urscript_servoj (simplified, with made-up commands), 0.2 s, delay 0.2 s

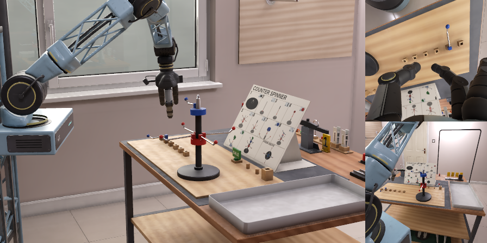R joints -5 50 60 102 -54 59 -4, 537 483 177, 6 1 -100, -2 100 1, 26, tips 0 -26 176, 30 125 157, 0 23 178, -30 125 157. Torso joints 478. Base. Camera 564 -1870 702, 1 97 -24, 100 -1 -1
servoj([-0.0921, 0.8672, 1.0495, 1.7808, -0.9448, 1.0285, -0.0761])
rq_move(212)
set_thumb([0.000, -0.026, 0.176])
set_index([0.030, 0.125, 0.157])
set_middle([0.000, 0.023, 0.178])
set_ring([-0.030, 0.125, 0.157])
set_torso([0.478])
set_base([0.000, 0.000, 0.0000])

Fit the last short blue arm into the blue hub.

servoj([-0.2546, 1.0188, 1.0184, 1.6731, -1.0619, 1.0300, -0.2585])
set_thumb([0.000, -0.026, 0.175])
set_index([0.030, 0.124, 0.158])
set_middle([0.000, 0.024, 0.178])
set_torso([0.480])
